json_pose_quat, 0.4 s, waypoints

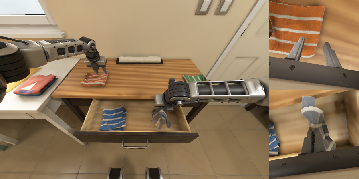R 412 -146 834, 37 0 -93, 0 -100 0, 4. L 654 226 882, 29 -1 -96, 0 -100 1, 46. Base. Head 0 46. Camera 121 0 1259, 70 0 -72, 0 -100 0
{"right": {"position": [0.412, -0.146, 0.834], "rotation": [0.000, 0.982, 0.000, 0.188], "gripper": 0.004}, "left": {"position": [0.654, 0.226, 0.882], "rotation": [0.003, 0.989, 0.001, 0.145], "gripper": 0.046}, "base": [0.000, 0.000, 0.000], "head": [0.000, 0.799]}

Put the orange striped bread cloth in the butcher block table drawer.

{"right": {"position": [0.414, -0.148, 0.788], "rotation": [-0.001, 0.982, 0.000, 0.189], "gripper": 0.000}, "left": {"position": [0.663, 0.227, 0.864]}}
